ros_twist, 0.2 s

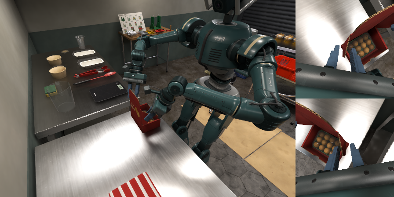R 550 -32 115, 36 40 -84, 68 -73 -5, 27. L 546 139 119, 39 -37 -84, -64 -77 4, 26. Base. Camera 781 604 606, -36 -71 -60, -89 45 0

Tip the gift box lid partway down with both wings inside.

right_twist: {linear: {x: -0.039, y: -0.040, z: 0.084}, angular: {x: 0.00, y: 0.00, z: 0.06}}
right_gripper: {position: 0.030}
left_twist: {linear: {x: -0.040, y: 0.040, z: 0.082}, angular: {x: 0.01, y: 0.01, z: -0.05}}
left_gripper: {position: 0.030}
cmd_vel: {linear: {x: 0.000, y: 0.000}, angular: {z: 0.00}}
